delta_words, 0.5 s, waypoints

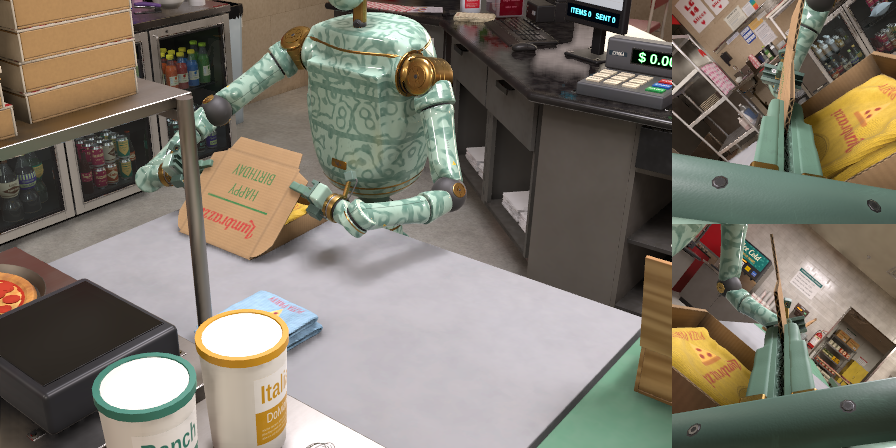R -353 821 2098, 88 -32 -34, -45 -79 -42, 3. L -110 812 1912, -72 -10 68, 37 78 50, 3. Base. Camera 1810, -1 43 90, 100 1 0

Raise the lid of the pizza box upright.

R right 4 down 1 away 4 tipnear 3 tipleft 2 close 2 L right 5 down 1 away 6 tipnear 3 ccw 1 tipleft 3 close 2 B499500500
